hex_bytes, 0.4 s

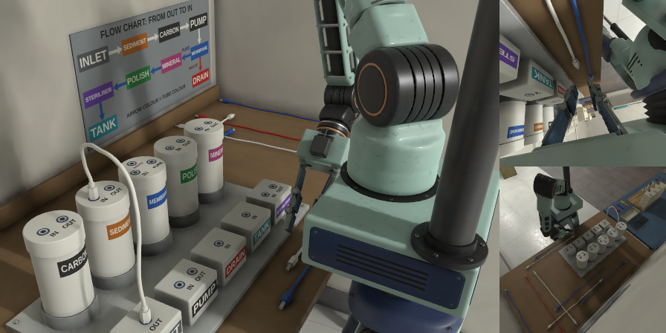R 101 547 782, -35 67 -65, 88 0 -47, 26. Base. Camera 626, 0 48 88, 100 -1 0

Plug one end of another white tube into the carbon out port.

95081193B7FC817800CF0800800800
